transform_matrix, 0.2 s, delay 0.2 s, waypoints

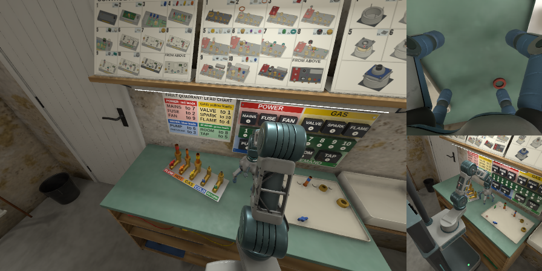R 563 36 45, 0 0 -100, 90 43 0, 120, tips 0 -68 157, 71 0 158, 0 71 157, -71 0 158. Base. Camera 25 180 735, 78 15 -61, 19 -98 0
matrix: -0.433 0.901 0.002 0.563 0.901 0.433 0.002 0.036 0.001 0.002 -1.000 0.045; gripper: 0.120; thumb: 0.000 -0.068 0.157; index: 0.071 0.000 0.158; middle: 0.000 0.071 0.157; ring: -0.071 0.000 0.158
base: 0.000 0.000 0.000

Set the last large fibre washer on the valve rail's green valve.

matrix: -0.464 0.886 0.002 0.578 0.886 0.464 0.001 0.043 0.000 0.002 -1.000 0.049; gripper: 0.084; thumb: 0.000 -0.048 0.157; index: 0.051 0.000 0.158; middle: 0.000 0.051 0.157; ring: -0.054 0.000 0.158
